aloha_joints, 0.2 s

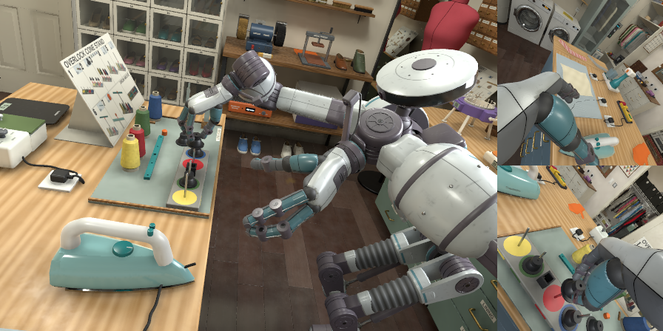R joints 118 33 -60 114 54 -99 43, 750 -37 1018, 13 -16 -98, 93 36 6, 18, tips 21 37 153, 34 75 156, 9 76 154. L joints 47 99 19 142 -123 93 -15, 603 433 1163, 89 -13 -43, -4 -97 22, 119, tips 21 14 152, 30 -130 154, 6 -130 154. Torso joints 271. Base. Camera 684 951 1523, -9 -85 -51, -98 0 18
[0.813, 1.729, 0.336, 2.474, -2.141, 1.630, -0.260, 1.00, 0.021, 0.014, 0.152, 0.030, -0.130, 0.154, 0.006, -0.130, 0.154, 2.059, 0.571, -1.040, 1.987, 0.935, -1.725, 0.747, 0.15, 0.021, 0.037, 0.153, 0.034, 0.075, 0.156, 0.009, 0.076, 0.154, 0.271, 0.000, 0.000, 0.000]

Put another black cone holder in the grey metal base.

[0.811, 1.731, 0.336, 2.474, -2.141, 1.629, -0.258, 1.00, 0.021, 0.013, 0.152, 0.030, -0.130, 0.154, 0.006, -0.130, 0.154, 2.022, 0.581, -1.055, 2.004, 0.902, -1.703, 0.754, 0.03, 0.024, 0.055, 0.148, 0.032, 0.064, 0.152, 0.008, 0.069, 0.151, 0.271, 0.000, 0.000, 0.000]
